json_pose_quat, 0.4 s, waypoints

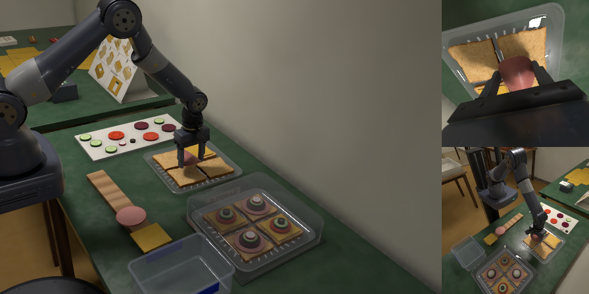R 574 -63 855, -1 0 -100, -100 -6 1, 68. Base. Camera -27 -1044 1599, 51 69 -51, 83 -56 6
{"arm": {"position": [0.574, -0.063, 0.855], "rotation": [0.005, 0.726, -0.687, -0.004], "gripper": 0.068}, "base": [0.000, 0.000, 0.000]}

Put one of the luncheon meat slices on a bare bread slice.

{"arm": {"position": [0.647, -0.083, 0.845], "rotation": [0.003, 0.726, -0.687, -0.002]}}
